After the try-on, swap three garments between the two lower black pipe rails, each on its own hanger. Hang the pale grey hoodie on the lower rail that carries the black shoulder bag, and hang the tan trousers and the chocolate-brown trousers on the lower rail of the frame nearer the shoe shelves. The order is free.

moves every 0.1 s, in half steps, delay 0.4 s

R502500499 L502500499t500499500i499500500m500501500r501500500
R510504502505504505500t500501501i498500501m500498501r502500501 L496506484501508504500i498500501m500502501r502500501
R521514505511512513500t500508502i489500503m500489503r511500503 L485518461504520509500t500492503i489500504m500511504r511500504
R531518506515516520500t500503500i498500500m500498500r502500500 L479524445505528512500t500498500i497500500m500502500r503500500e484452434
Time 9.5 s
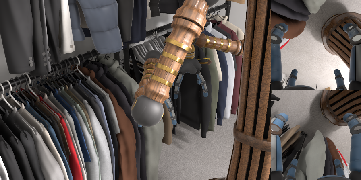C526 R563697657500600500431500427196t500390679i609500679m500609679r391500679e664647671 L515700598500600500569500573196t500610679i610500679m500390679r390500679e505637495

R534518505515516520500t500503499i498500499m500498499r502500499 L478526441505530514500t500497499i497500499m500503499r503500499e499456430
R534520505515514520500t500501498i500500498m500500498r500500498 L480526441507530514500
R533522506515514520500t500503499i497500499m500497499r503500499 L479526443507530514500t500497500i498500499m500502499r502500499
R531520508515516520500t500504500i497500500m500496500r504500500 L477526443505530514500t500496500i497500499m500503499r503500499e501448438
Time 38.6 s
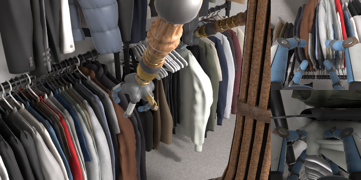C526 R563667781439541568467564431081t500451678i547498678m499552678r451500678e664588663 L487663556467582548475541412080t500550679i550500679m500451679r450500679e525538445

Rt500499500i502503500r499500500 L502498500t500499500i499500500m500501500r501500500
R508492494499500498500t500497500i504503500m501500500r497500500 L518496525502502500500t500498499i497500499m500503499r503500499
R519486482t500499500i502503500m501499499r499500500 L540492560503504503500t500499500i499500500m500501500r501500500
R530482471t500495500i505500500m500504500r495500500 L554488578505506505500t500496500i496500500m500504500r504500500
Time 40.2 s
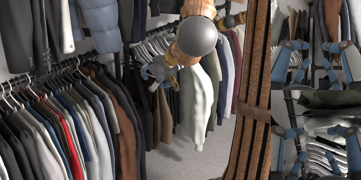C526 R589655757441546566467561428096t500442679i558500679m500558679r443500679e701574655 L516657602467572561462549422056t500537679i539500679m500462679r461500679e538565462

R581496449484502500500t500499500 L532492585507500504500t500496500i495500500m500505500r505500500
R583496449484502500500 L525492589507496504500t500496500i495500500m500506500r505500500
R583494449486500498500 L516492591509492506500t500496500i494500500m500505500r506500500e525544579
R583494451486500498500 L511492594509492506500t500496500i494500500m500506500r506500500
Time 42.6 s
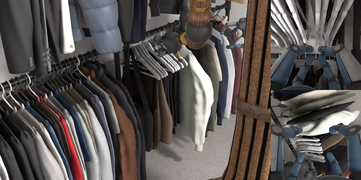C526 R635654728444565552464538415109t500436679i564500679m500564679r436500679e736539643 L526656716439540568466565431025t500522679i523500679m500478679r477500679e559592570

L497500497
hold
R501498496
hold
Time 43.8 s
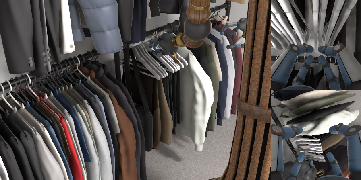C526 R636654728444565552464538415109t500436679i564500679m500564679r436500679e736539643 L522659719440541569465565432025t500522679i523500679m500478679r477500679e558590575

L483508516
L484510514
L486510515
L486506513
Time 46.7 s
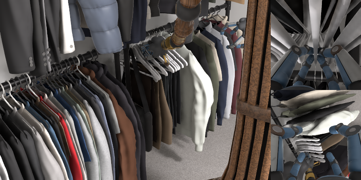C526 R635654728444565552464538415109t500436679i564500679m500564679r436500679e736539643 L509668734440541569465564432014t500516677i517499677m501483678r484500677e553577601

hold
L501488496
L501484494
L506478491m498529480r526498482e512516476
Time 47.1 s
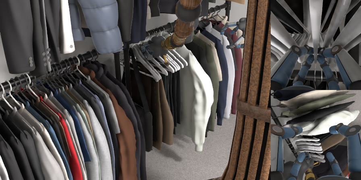C526 R635654728444565552464538415109t500436679i564500679m500564679r436500679e736539643 L509668734441541569465564432014t500516677i517500677m501483678r484500677e553578600

L510474486e514520469
L513472481e511520464
L516470479
L521474474
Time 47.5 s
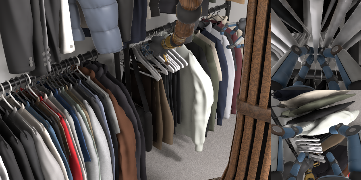C526 R635654728444565552464538415109t500436679i564500679m500564679r436500679e736539643 L509666734441542569466564432014t500516677i517500677m501483678r484501677e553579598

L525476467
L531480460
L536484457
L539490452
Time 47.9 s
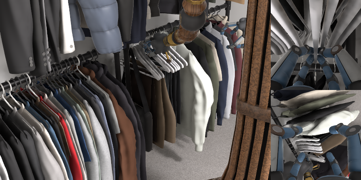C526 R635654728444565552464538415109t500436679i564500679m500564679r436500679e736539643 L513661730441542569466564431014t500516677i517500677m501483678r484500677e556584589

L541494453
L524496469
L507496487
hold
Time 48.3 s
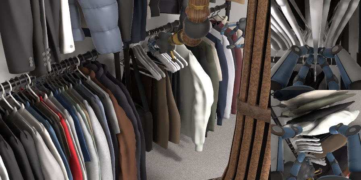C526 R635654728444565552464538415109t500436679i564500679m500564679r436500679e736539643 L520658722441542569466564431014t500516677i517500677m501483678r484501677e558590577

L498496500
hold
L501494496504500501500
L516494477
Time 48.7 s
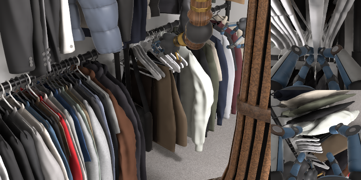C526 R636654728444565552464538415109t500436679i564500679m500564679r436500679e736539643 L524658716441542569466564431014t500516677i517500677m501483678r484500677e559592570

L542492447
L562492425t501481489i471502481r526497483
L566494420501500502500
L563494421501502502500
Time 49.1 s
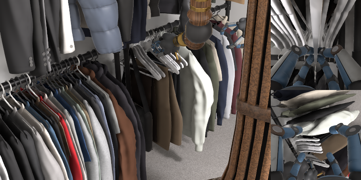C526 R635654728444565552464538415109t500436679i564500679m500564679r436500679e736539643 L524658717441541569466565432014t500516677i517500678m501483678r485501677e559592570

L559490424
L554480427502502500500
L551466430502504500500
L546450431503504503500
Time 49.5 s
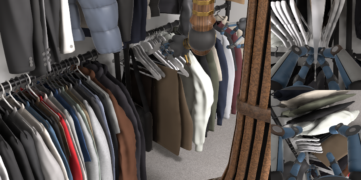C526 R636654728444564552464538415109t500436679i564500679m500564679r436500679e736539643 L537657701441541570465565432014t500516678i517500678m501483678r484501677e560595556

L542438434503504503500
L539434436501504502500
L538434433501506502500
L534442430501510502500e478492434
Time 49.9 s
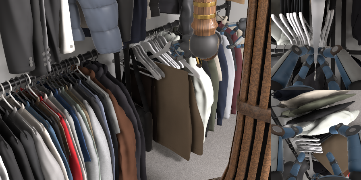C526 R635654728444565552464538415109t500436679i564500679m500564679r436500679e736539643 L548653687443542571464565433014t500516678i517500678m501483678r484500677e559597540

L533456426502512500500t501481488m497529480r526497482
L527472420504516501500
L519484418503520503500
L509492418503522503500
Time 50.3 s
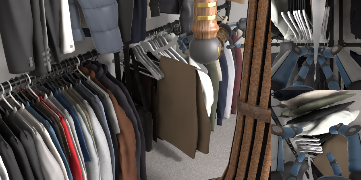C526 R635654728444564552464538415109t500436679i564500679m500564679r436500679e736539643 L558638671447541574460564435014t500516678i517500678m501483678r485500677e556596525

L497496421503524503500
L489498423502526500500
L483498419502526500500e440448412
L479498414504520501500
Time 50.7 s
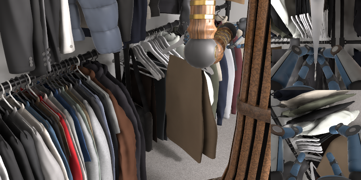C526 R635654728444564552464538415109t500436679i564500679m500564679r436500679e736539643 L564633656456542580452564440014t500516678i517500678m501483678r484500677e549592506

L473498411504512501500t501481488i472503481m496529480r526496482
L467498411502500500500t501481488
L462498414502486500500t501481488e501454438
L458498421502478500500t501481488e515462450
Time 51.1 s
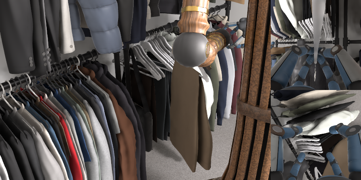C526 R636654728444564552464538415109t500436679i564500679m500564679r436500679e736539643 L563633638472541587442564451014t500516678i517500678m501483678r485500677e538582485

L449498433502472500500t501481488e525470459
L442498452502470500500t501481488
L440500476501470502500t501481488
L437498503501470502500t501481488
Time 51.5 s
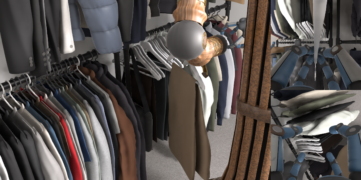C526 R635654728444564552464538415109t500436679i564500679m500564679r436500679e736539643 L555633619473541587441565451014t500516678i517500678m501483678r484500677e532570469

L433498526502470500500t501481488
L432500547502472500500t502481488
L433498561502474500500t502481488e532554562
L434502566502478500500t502481489e521554569
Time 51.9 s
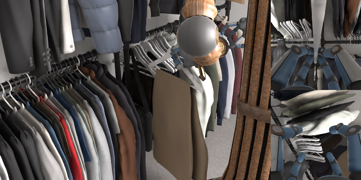C526 R636654728444564552464538415109t500436679i564500679m500564679r436500679e736539643 L541633608453541578454564439014t500516678i517500677m501483678r485500677e539565462

L434512564502484500500t502481489e517548570
L437526560500488500500t502482489e515542570
L441540555500488500500t502482488e513540571
L442550551502490500500t502481488e509536570
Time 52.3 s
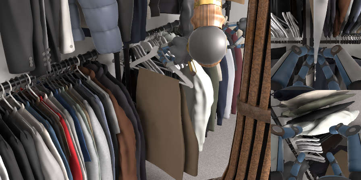C526 R636654728444565552464538415109t500436679i564500679m500564679r436500679e736539643 L526634619438541568467565431014t500516678i517500677m501483678r484500677e547575472

L442558549502494500500t502480487m493529480e505530567
L442558549500496500500t502480488m493528481e504528567
L444554550500498500500t502481488e503526569
L443542552500498500500t502481489i473504482e504522567
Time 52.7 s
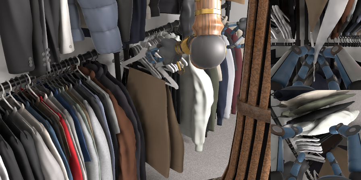C526 R636654728444565552464538415109t500436679i564500679m500564679r436500679e736539643 L512641633432541561474565429014t500517678i517500677m503484677r485500677e551585488

L443528552t502481489e502518565
L446514550t502481489
L447504546t502482488i473505482
L447498546t502482488
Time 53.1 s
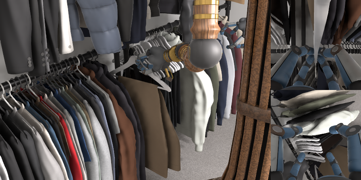C526 R635654728444565552464538415109t500436679i564500679m500564679r436500679e736539643 L499654645430540559476565428013t500516677i516499677m501484677r485501677e552591503

L449496545t502482488r526495481
L452496543t502482488i473506482
L452494543t502482489
L462494534t502482489r527494481
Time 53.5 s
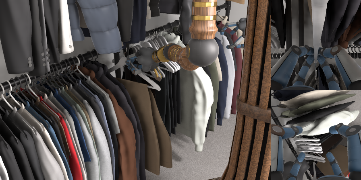C526 R635654728444565552464538415109t500436679i564500679m500564679r436500679e736539643 L486658657430541559477565427012t500516677i516499677m501484677r485501677e553595517

L484494514t502482489m494528480
Lt502482489
Lt502482489i473507482
Lt502482489
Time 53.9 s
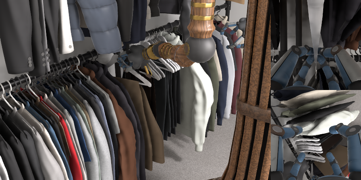C526 R635654728444565552464538415109t500436679i564500679m500564679r436500679e736539643 L475658668430541559477565427012t500516677i516499677m501484677r485501677e553596530

L489496503t502482489m493528481
L464496518t502482489
L455498524t502482489r527493481
L460504519t502482489i473508482
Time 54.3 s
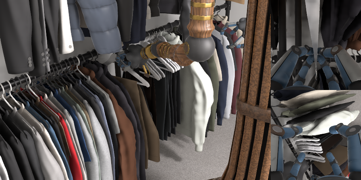C526 R635654728444565552464538415109t500436679i564500679m500564679r436500679e736539643 L474657669430541559477565427012t500516677i516499677m501484677r485501677e553597533

L470508513t502482489
L477510509t502482489
L482512506t502482489
L486516507t502482489
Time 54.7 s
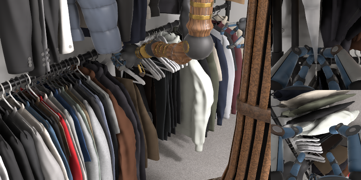C526 R635654728444565552464538415109t500436679i564500679m500564679r436500679e736539643 L467658673430541559477565427012t500516677i516499677m501484678r484501677e553597539

L488518507t502482489i473509482r527492481
L488518507t502482489
L493514504t502482489
L496508501t502482489
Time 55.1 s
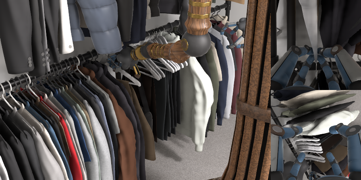C526 R635654728444565552464538415109t500436679i564500679m500564679r436500679e736539643 L461662676430541559477565428012t500516677i516499677m501484678r484501677e552596545

L496506499t502482489
L496502501t502482489i473510482
L496500501t502482489
Lt502482489m494528480
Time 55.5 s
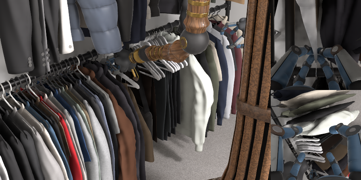C526 R635654728444565552464538415109t500436679i564500679m500564679r436500679e736539643 L459666678430541559477565428012t500516677i516499677m500484678r484501677e552596551

Lt502482489r527491480
Lt502482489
Lt502482489i473511482
L500498498t501491495i486504492m496515491r515496491
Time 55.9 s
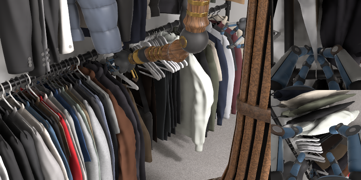C526 R636654728444565552464538415109t500436679i564500679m500564679r436500679e736539643 L458667679430541559477565428012t500516677i516499677m500484678r484501677e552596553

Lt500499500i499500500m500500501r500500501
L501498496500500500500t500501500i501500500m500499500r499500500
Lt500501500i501500500m500499500r499500500
Lt500501499i501501499m499499499r498499499
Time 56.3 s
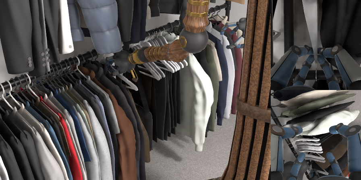C526 R635654728444565552464538415109t500436679i564500679m500564679r436500679e736539643 L458667679430541559477565428012t500516677i516499677m500484677r484501677e551596553

Lt500502499i502501499m499498499r498499499
Lt500504499i503501499m499497499r496499500
Lm499497499
Lr498499500
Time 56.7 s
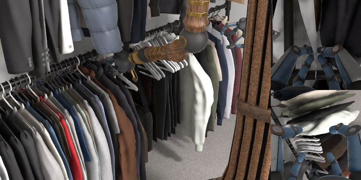C526 R635654728444565552464538415109t500436679i564500679m500564679r436500679e736539643 L458667679430541559477565428017t500518678i519498678m502482678r482502678e551596554

Lm500499500
Lt500502501i499500500
Li499500500
hold
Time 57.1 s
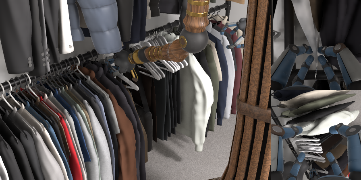C526 R636654728444565552464538415109t500436679i564500679m500564679r436500679e736539643 L458667679430541559477565428023t500521676i522499677m501479677r479501678e551596554

hold
L512492486
L524484477r501500500
L532478471t500499500
L535476468
L542476465t500499500i501501500m500499500r499500500
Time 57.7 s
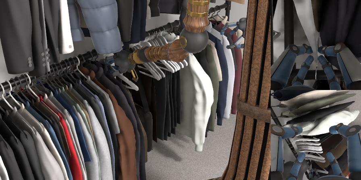C526 R636654728444565552464538415109t500436679i564500679m500564679r436500679e736539643 L458667679430541559477565427024t500522677i521499677m501478677r478501677e551596554

L547472462t500501501i502501501m500498501r497500501
L556470465t500502501i503501501r497499501
L565468471t500502501e496496441
L574472484t500502501r498499501
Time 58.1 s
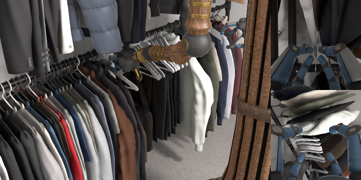C526 R635654728444565552464538415109t500436679i564500679m500564679r436500679e736539643 L464664674430541559477565427025t500522677i521499677m501478677r479501677e553597543

L582476500500504502500m499499501
L586482518500510502500t500498499i496500499m499503499r504500499
L586488534502514500500t500498500i499500500m500501500r502500500
L581494546502516500500t500498499i498500499m500503499r503500499
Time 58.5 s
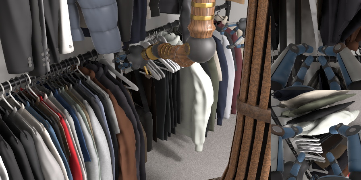C526 R635654728444565552464538415109t500436679i564500679m500564679r436500679e736539643 L475658667430541559477565427027t500523678i523500678m501477678r477500678e553596529

L576498557500516500500t500495497i493500496m500508496r508500496
L568498567t500499500i499500500m500501500r501500500
L559498575t500497499i496500498m500504498r504500498
L549502583t500495498i493500497m500506497r507500497
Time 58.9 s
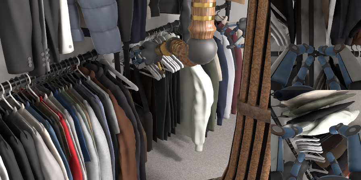C526 R636654728444565552464538415109t500436679i564500679m500564679r436500679e736539643 L497653670434541563472565429026t500523678i522500678m500478678r478500678e553596525

L538506586t500503501i504500502m500496502r496500502
L521508588
L508512581t500505503
L502508548
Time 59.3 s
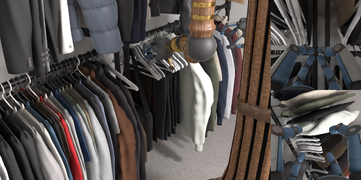C526 R635654728444565552464538415109t500436679i564500679m500564679r436500679e736539643 L512653685439540568467565431020t500520677i519500676m500481677r481500677e555597536

L501500513500502498500
hold
hold
hold
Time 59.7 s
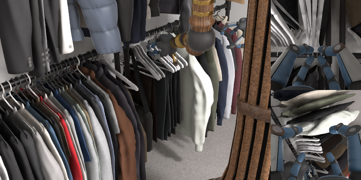C526 R636654728444565552464538415109t500436679i564500679m500564679r436500679e736539643 L518655702438540568467565431024t500522678i521500678m500479678r479500678e558595557

hold
L500502500
L498502500
L499500498
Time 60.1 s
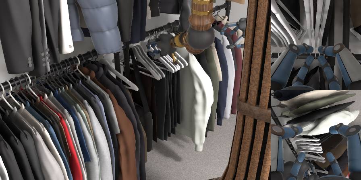C526 R635654728444565552464538415109t500436679i564500679m500564679r436500679e736539643 L518656706439541568467565432026t500523679i523500678m500478678r478500679e559595559

hold
hold
L479512511500506500500
L460526527500510500500
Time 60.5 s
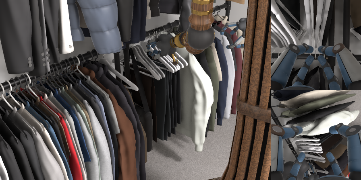C526 R635654728444565552464538415109t500436679i564500679m500564679r436500679e736539643 L518656707439541568467565432026t500523679i523500678m500478678r478500679e559595560

L458526535500508500500
L464520534
L474516530
L480514524
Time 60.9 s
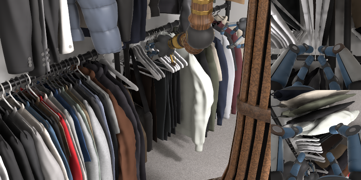C526 R636654728444565552464538415109t500436679i564500679m500564679r436500679e736539643 L515659709441541570465565432026t500523679i523500678m500478678r478500679e558594561

L483510518
L483508516e503488538
L484508514
L486510513
